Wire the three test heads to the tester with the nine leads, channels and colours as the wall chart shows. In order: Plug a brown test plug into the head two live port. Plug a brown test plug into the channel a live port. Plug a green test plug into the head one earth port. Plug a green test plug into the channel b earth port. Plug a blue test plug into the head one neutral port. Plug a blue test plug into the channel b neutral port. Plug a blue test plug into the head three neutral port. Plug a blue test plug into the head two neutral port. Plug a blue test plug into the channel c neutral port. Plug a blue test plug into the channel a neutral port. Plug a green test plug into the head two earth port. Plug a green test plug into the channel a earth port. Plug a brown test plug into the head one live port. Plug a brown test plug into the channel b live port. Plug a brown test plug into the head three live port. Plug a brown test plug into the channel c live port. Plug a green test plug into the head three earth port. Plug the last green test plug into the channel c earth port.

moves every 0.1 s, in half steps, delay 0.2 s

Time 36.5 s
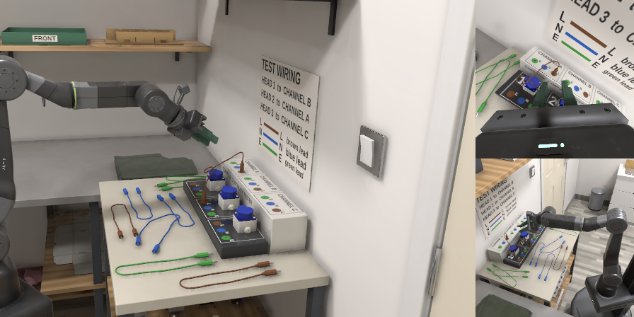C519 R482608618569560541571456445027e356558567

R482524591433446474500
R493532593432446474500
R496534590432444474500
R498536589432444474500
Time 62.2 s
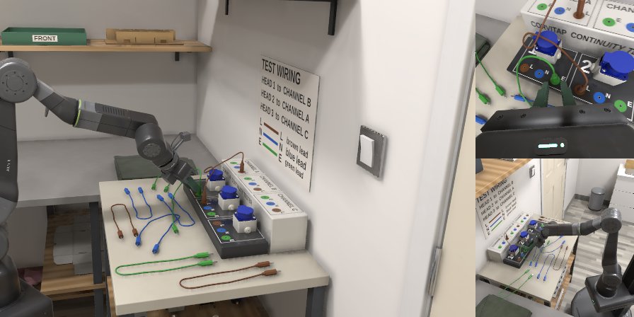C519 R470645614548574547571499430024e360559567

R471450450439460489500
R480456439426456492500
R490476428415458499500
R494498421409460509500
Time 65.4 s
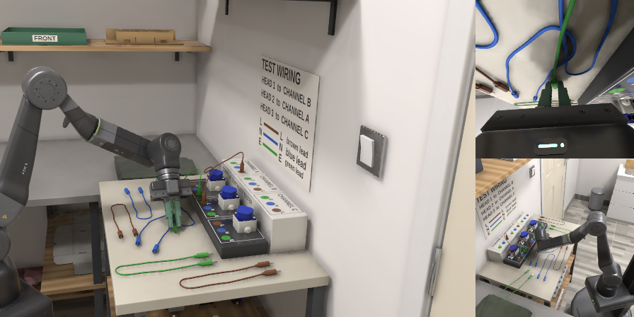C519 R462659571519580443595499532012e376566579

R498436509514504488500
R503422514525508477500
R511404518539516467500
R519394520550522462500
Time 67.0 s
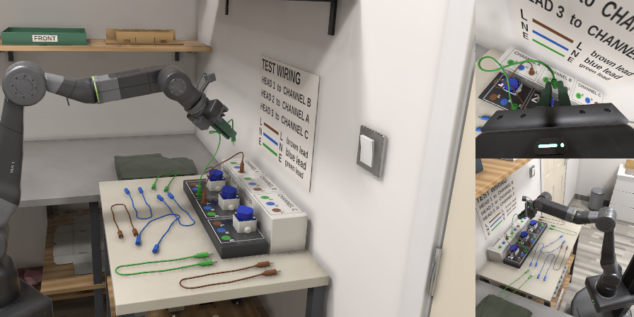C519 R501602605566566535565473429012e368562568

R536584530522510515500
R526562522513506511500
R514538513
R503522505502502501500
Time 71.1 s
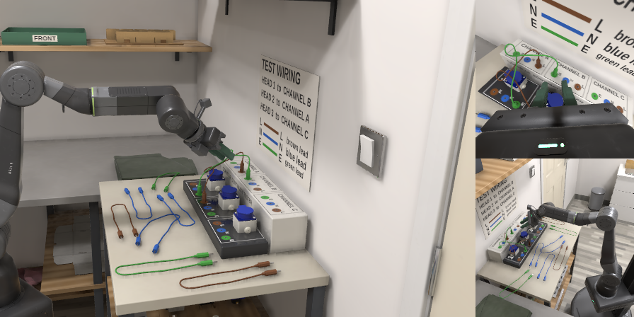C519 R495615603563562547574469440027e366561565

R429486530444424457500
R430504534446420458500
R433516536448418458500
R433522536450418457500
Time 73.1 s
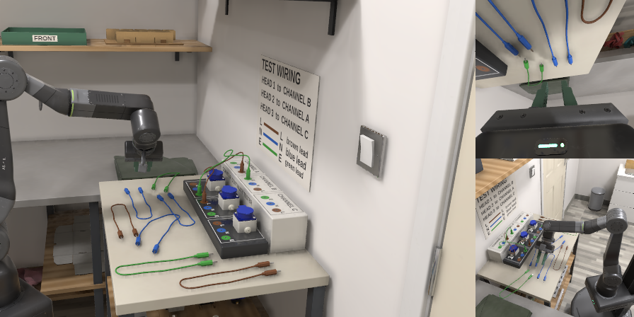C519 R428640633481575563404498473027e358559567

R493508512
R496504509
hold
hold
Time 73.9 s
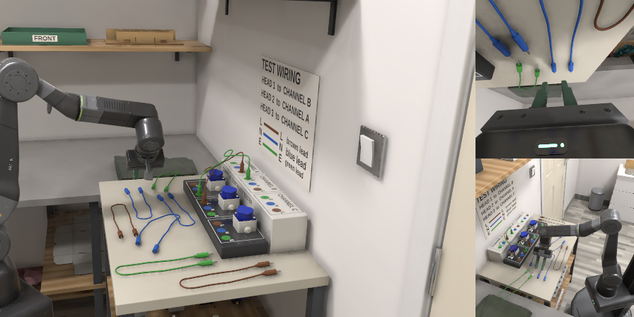C519 R426646637476575561407500464027e362560571

R493546514
R496536507
R497526505500498500473
R498512500
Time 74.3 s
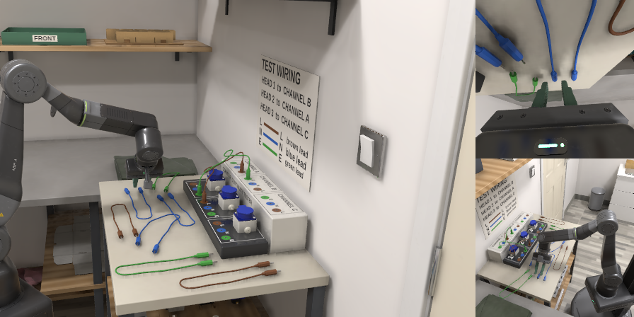C519 R425656641476575561407500464027e365561574

hold
hold
R498498500
hold
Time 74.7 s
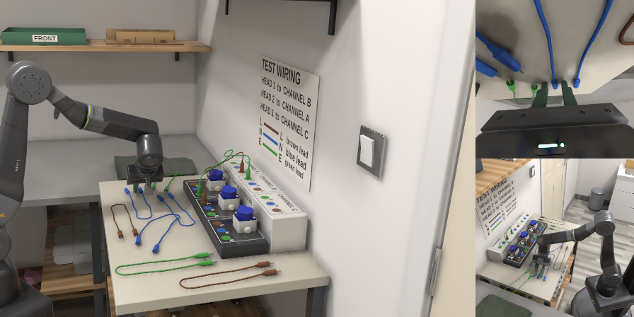C519 R425659641476575561407500463027e367562575

hold
hold
R501478496501502498500
R502456493500500494500
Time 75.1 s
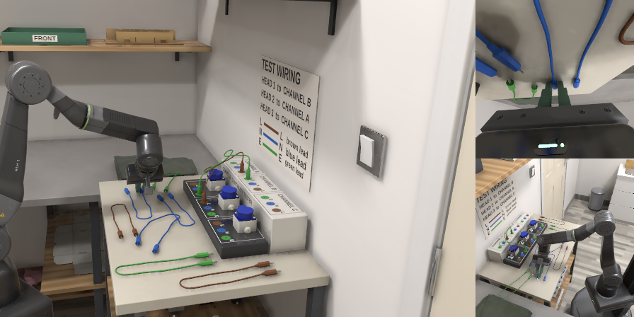C519 R425659641476575561407500463011e367562575

R506442490495494479500
R515440488488488462500
R535440485477482444500
R558444483468476432500
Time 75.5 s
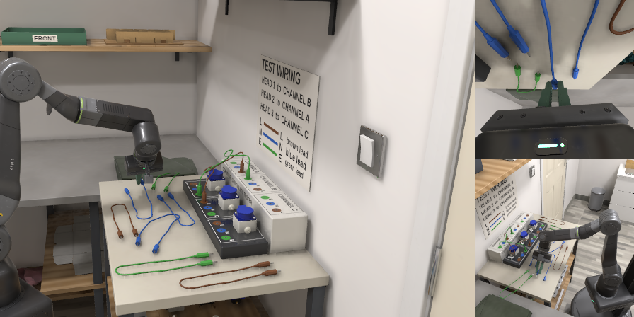C519 R426650640483579558409509461011e362560572

R570448482460472424500
R576448481455470421500
R578448480451466420500
R578450482449464420500
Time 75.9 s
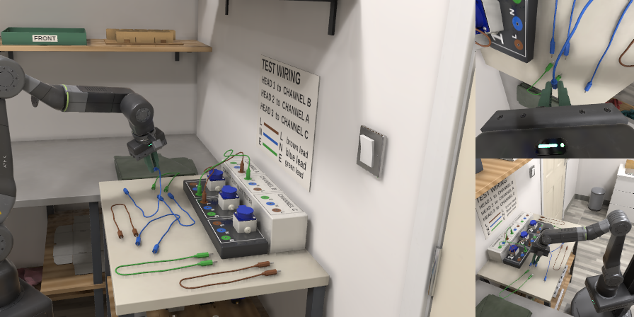C519 R439638636518591536431538438011e352558569

R582456481444462426500
R584468481442464434500
R576506483444466450500
R564540486448470466500
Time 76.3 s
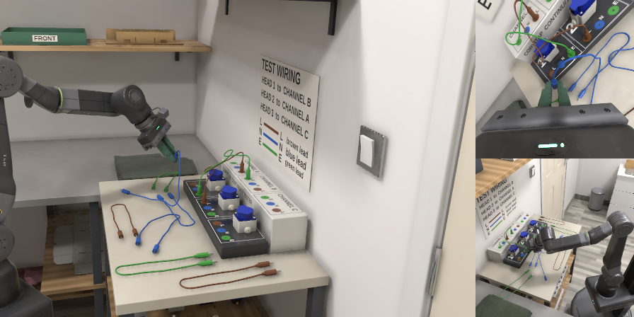C519 R456628631561578512475534410011e350558570

R553552491460478479500
R542546495472486488500
R524534498486492495500
R510520499
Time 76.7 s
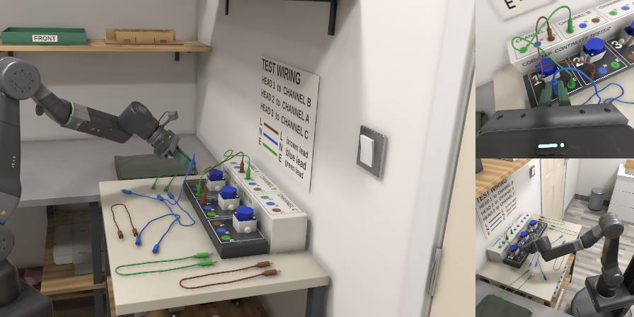C519 R470635629576565501498504400011e358560577

R501508498
hold
hold
hold
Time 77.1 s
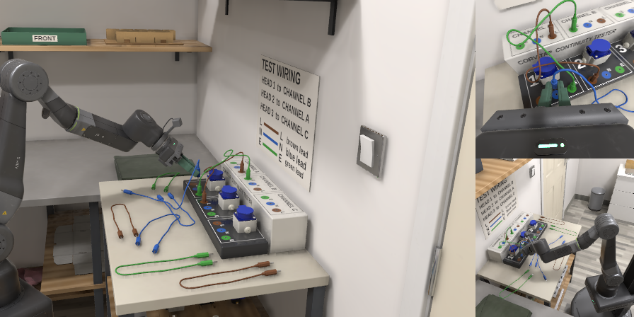C519 R472640629576564501500501400011e362562580

R494518500499500502500
R489536499497500503500
R491532498497500503500
R496520499
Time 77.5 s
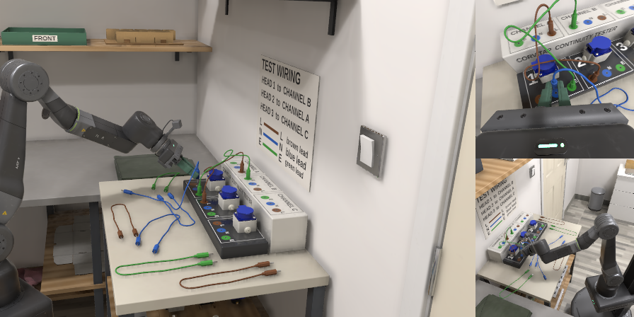C519 R472642629576565500500500400011e362562581

R498518499
R500518498
R500512498
hold
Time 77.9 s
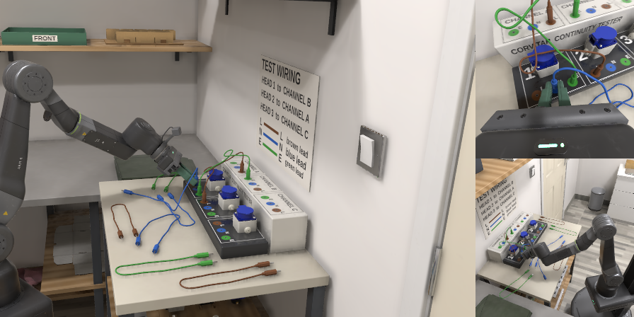C519 R471647629575566499500499400011e364563582

hold
hold
R500518498501500504500
R500532498500500506500
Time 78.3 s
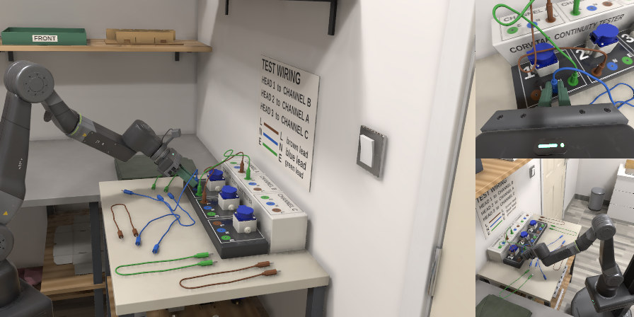C519 R471648629575566500500499400011e365563583

R500532498
hold
hold
hold
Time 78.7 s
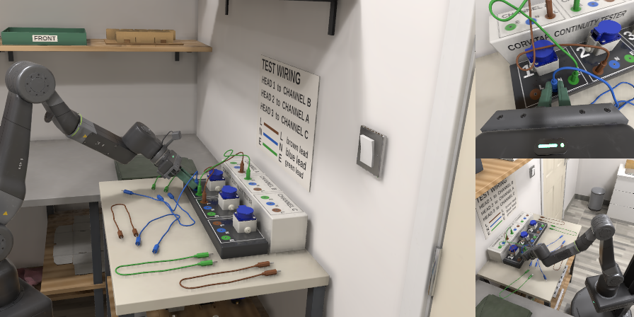C519 R471650629575566500500499400011e366564583

R500512498
R500504498500500506513
R500502498
hold
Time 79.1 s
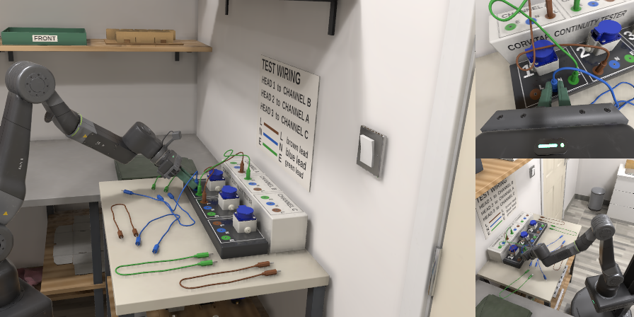C519 R471650629575567500501499400011e366564583

hold
R496496499
R484486500
R469470500
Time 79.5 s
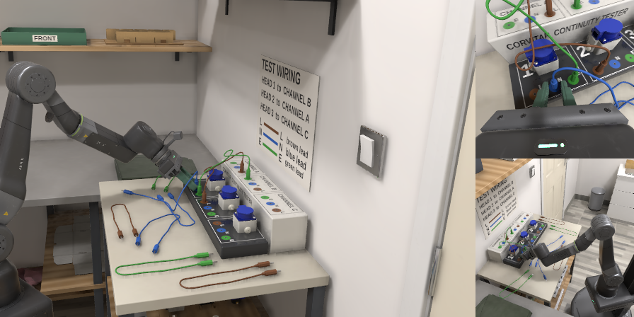C519 R471650629574568500500499400024e366564583

R450454498502504501500
R437444497508510506500
R434440498514520515500
R435442498521528528500
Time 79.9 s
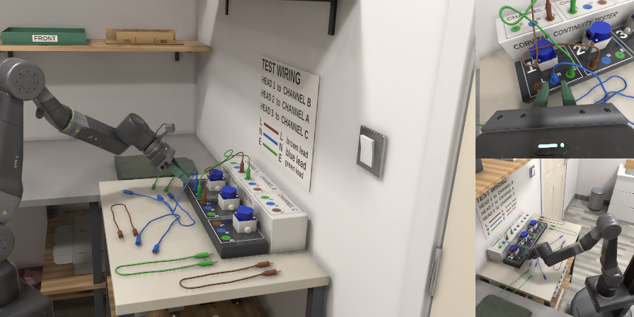C519 R463643629573569499498501400024e360561580

R430452499528534546500
R424464501532534562500
R417484505532528577500
R413500506530520587500
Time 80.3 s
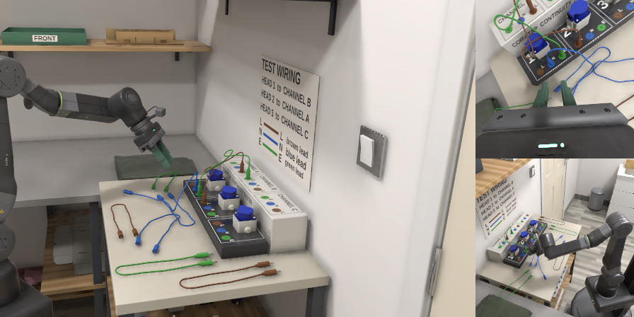C519 R448632629552585500475515404024e350558573

R415512505529510592500
R419520506529502592500
R437534504526496584500
R455546503521496575500
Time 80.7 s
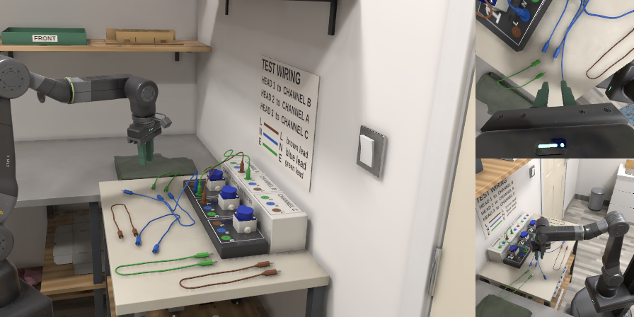C519 R430633630493598518455513412024e354559572

R474548503515496560500
R486544503509498545500
R487532505504498526500
R483520506502500510500
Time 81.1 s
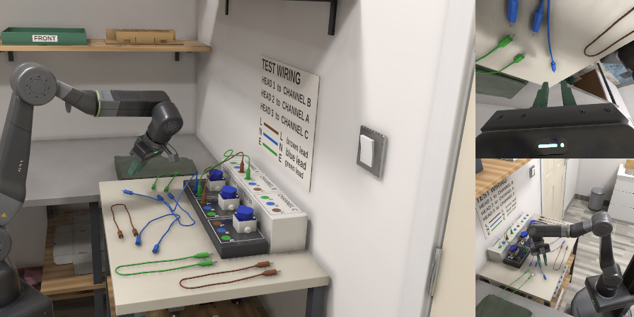C519 R422642631447580529454502411024e369563578

R483508506
R491504504
R494502501
hold
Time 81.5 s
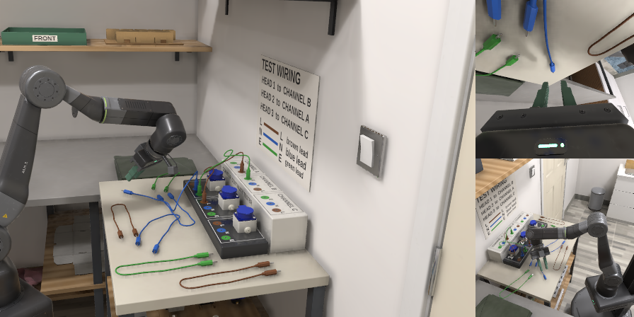C519 R419646633441575531454500411024e374566580

hold
hold
R491520504
R482540511
R481548513
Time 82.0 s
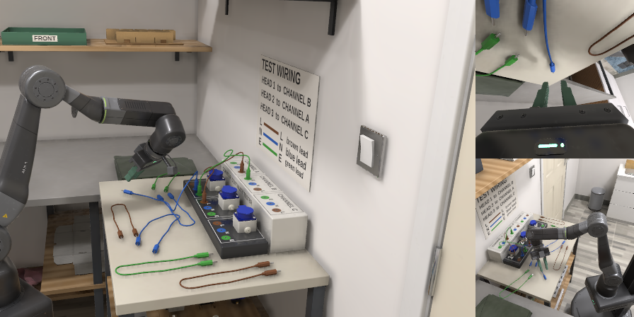C519 R419646633441575531453500411024e374566580

R484546510
R491538504
R496524501500502498476
R498512499
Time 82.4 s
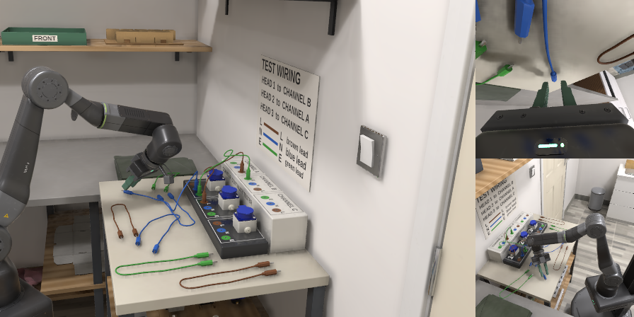C519 R415656635441575531454500411024e375567583

hold
hold
hold
hold
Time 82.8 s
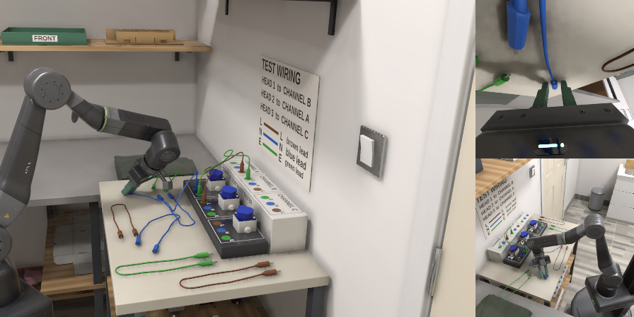C519 R415659635442575531453500412018e376567584

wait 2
R500482498
R501462498501498498500
R507442496507498488500
R515428492511500477500
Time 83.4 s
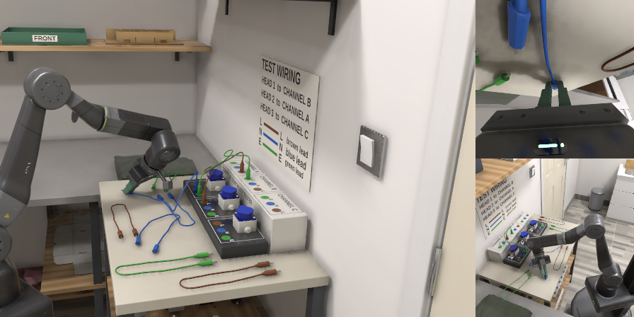C519 R415658635442575531453500412012e376567583

R524410490513500462500
R534398487516498450500
R542392485517498444500
R551392483514500443500
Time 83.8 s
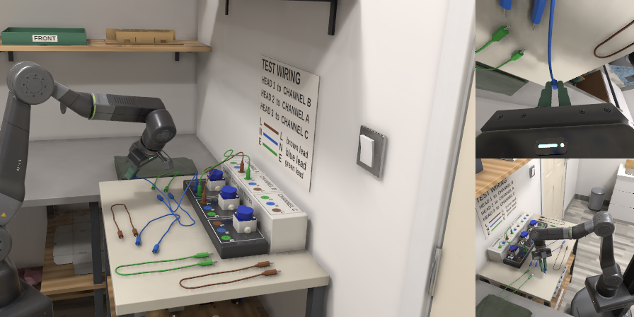C519 R419643634455582536455514412012e365562576

R564398477510502442500
R578408474508502440500
R592420471504502441500
R599430467498504443500
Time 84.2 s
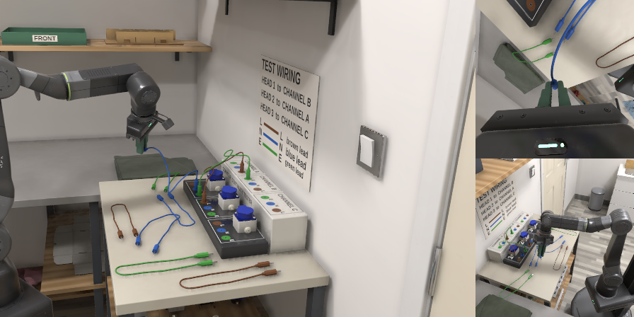C519 R430620630492589545467540415012e350557566

R604440463494504444500
R608446462490502445500
R612452461485502448500
R614458461481502451500
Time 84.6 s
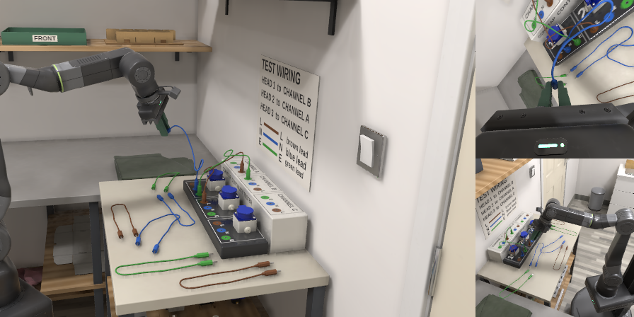C519 R451604623531584544485550415012e347557563

R616466460480502454500
R618474460478502456500
R620494459474500463500
R616516460472500470500
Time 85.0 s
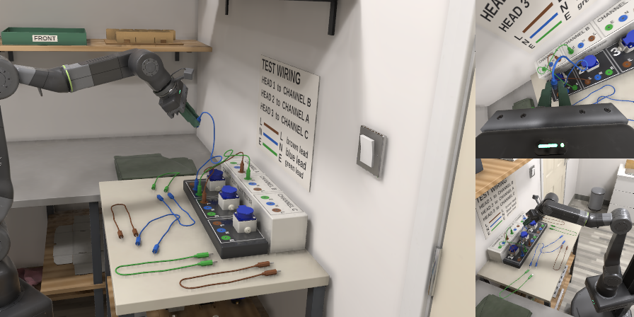C519 R476594614560573534502541409012e353558566

R598554465470498479500
R578586474470494487500
R566602483471494493500
R556600492475494498500
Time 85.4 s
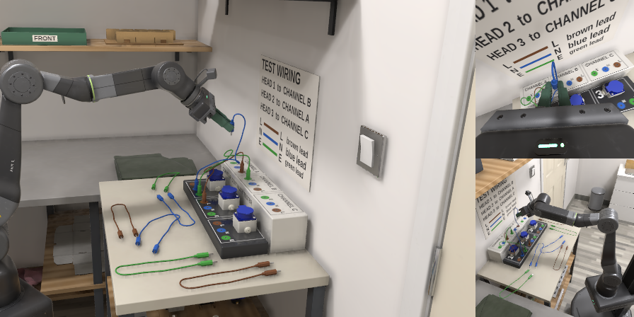C519 R500597605575563520510520403012e367561571

R545580499482494501500
R532558502490496501500
R517536502496498499500
R504518501
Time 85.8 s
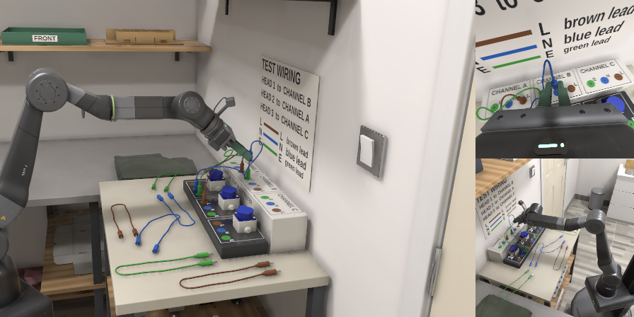C519 R513618603576564512515502401012e380567575

R498506500
hold
hold
R498498499
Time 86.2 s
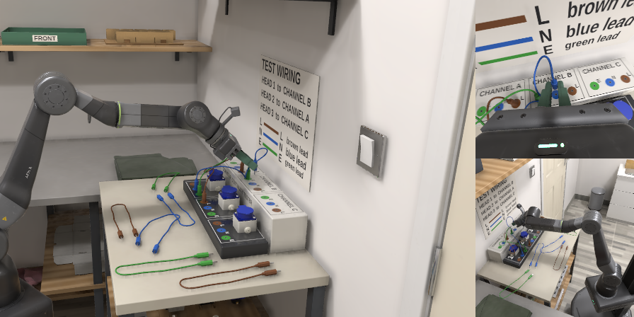C519 R516623604576564512516500401012e383569576

R498500499
R494516500499500502500
R489532499497500505500
R492530500
R494518500
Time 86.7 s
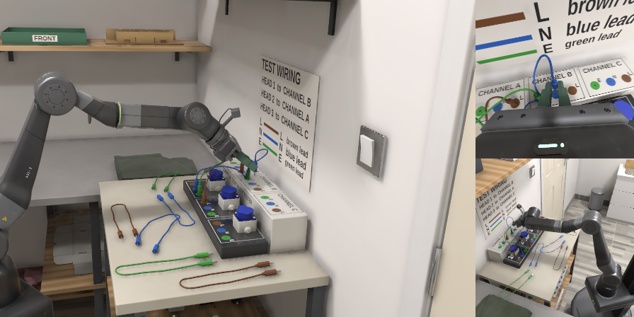C519 R516625604575565512516499401012e384569577

R496516499
R498516500
R498510500
hold
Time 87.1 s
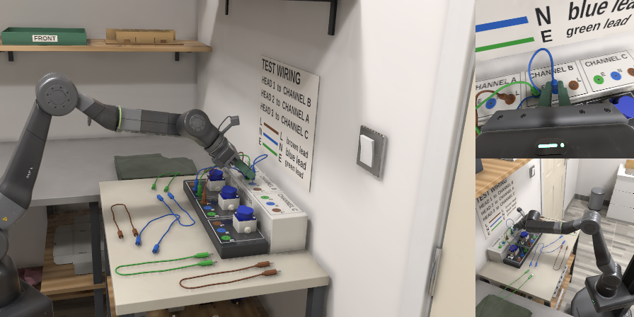C519 R515630604574566511516499401012e384569577

R498504500500500502500
hold
hold
R498522500499500504500
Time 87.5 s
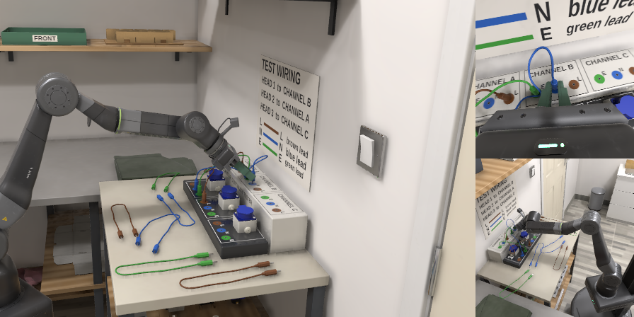C519 R515631604575566511516499401012e385569577

R498536500500500506500
R498532500
hold
hold
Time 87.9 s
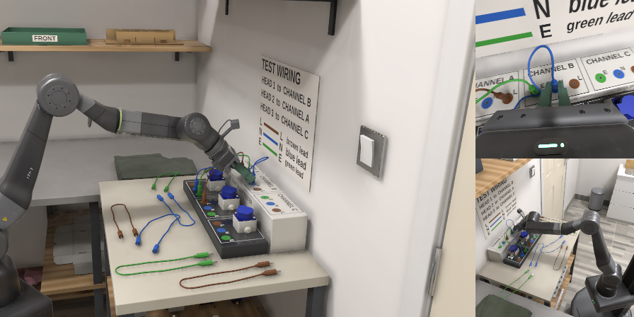C519 R515633604574566511516499401012e385570577

R498510500
R498502500500500506512
hold
hold
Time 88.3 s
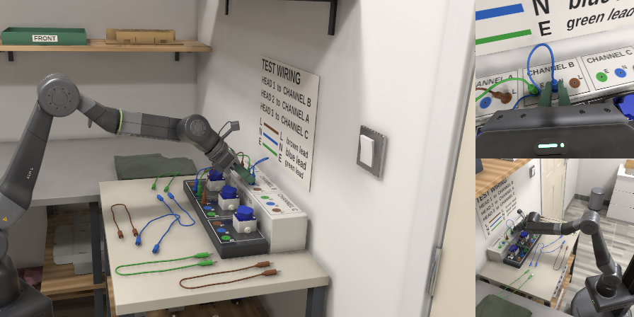C519 R515634604574567511516499401012e385570577

hold
R494494500
R483482496
R467468494
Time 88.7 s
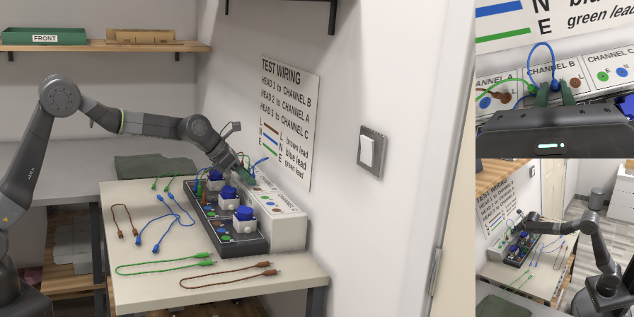C519 R515634604573568511516500401024e386570578

R450452492502504501503
R436442492509508504500
R427436490523516509500
R423434491535526516500
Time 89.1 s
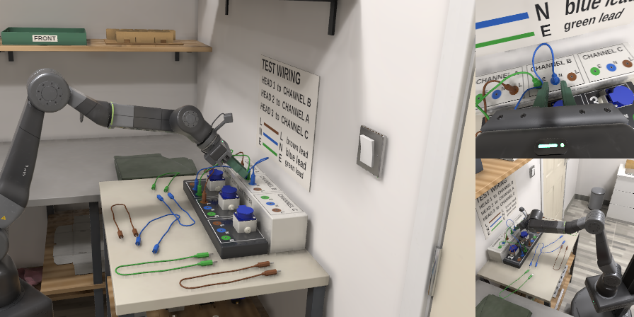C519 R507627603572568511514501401024e379567575

R418438500543532524500
R411450514549536531500
R410488535548540543500
R414524551545540557500
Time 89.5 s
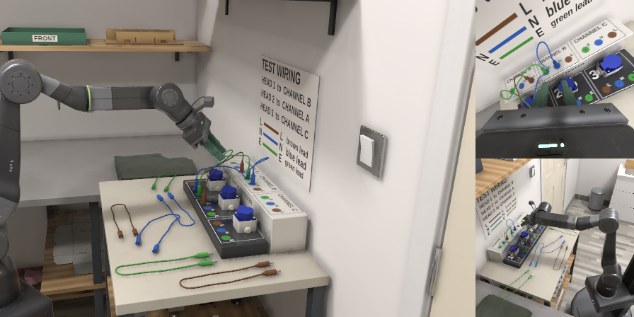C519 R490613602565574517492529405027e365561569

R418548558539538564500
R417554556534538568500
R417558556526538570500
R421562553520536569500
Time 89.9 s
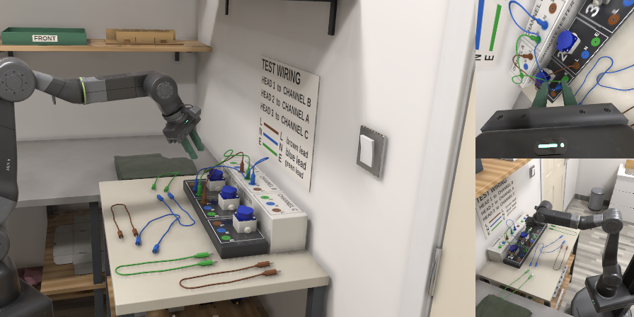C519 R472619612538588527450544426027e361560569

R431570546510530565500
R447572536503524559500
R469570522498518548500
R485562512496514534500
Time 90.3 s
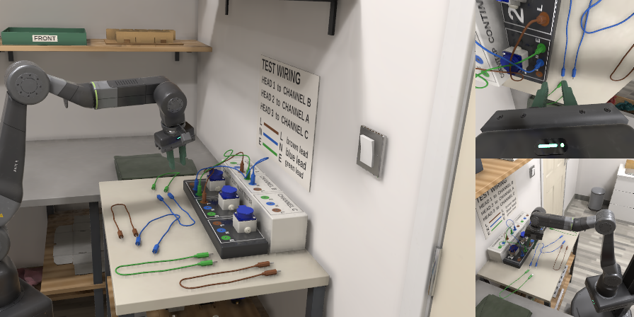C519 R456633623500594533417519447027e367562573

R490542511499508519500
R491524513
R492514510
R495508505
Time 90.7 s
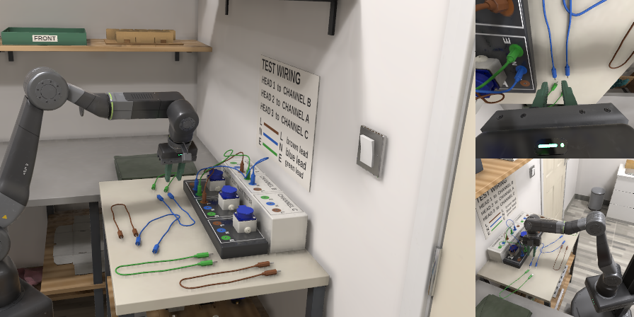C519 R453644626483593533411499455027e377566578

R497504503
hold
hold
hold
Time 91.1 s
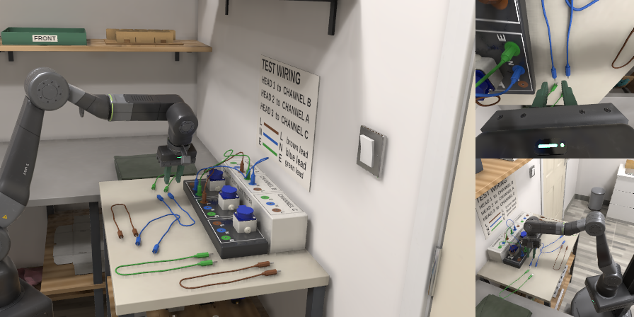C519 R452646628483593533411499454027e377567579

R497518505498498499500
R494540510495498497500
R494550510495498495500
R493546506495498497500
R495536503
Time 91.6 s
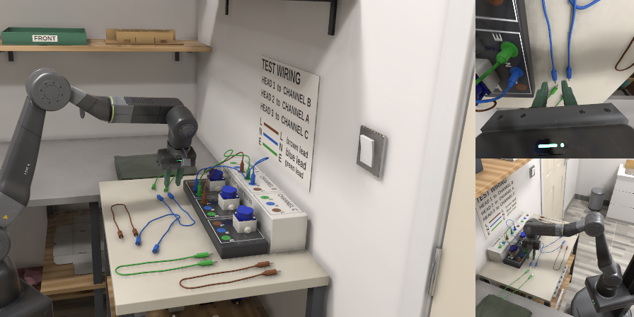C519 R452651629483594531411499454027e378567580

R497524503500500498473
R498510500
R498502499
hold
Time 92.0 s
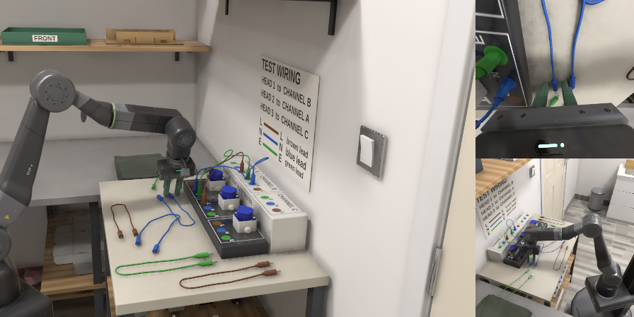C519 R451659630484594529412500453027e380568583

hold
hold
hold
hold
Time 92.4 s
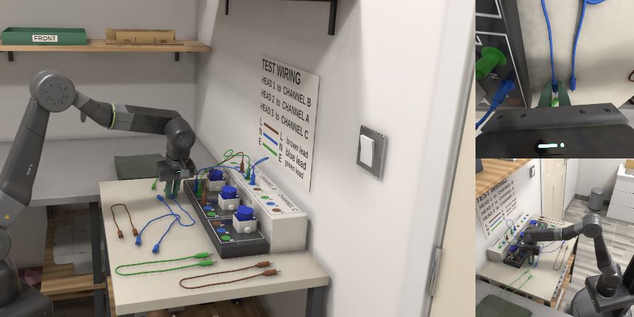C519 R451660630485595529412500453011e380568583

R499480496
R500460494502502501500
R503446489506516500500
R507440486511536501500
R509430479517554504500
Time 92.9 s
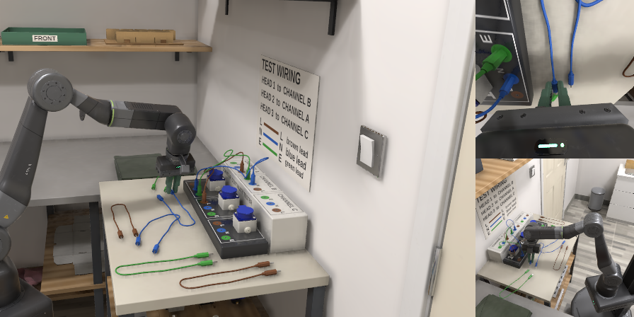C519 R452654629485594530411500455011e379568581

R513426470523570509500
R517428461529582515500
R522434455533588523500
R524448448535590530500
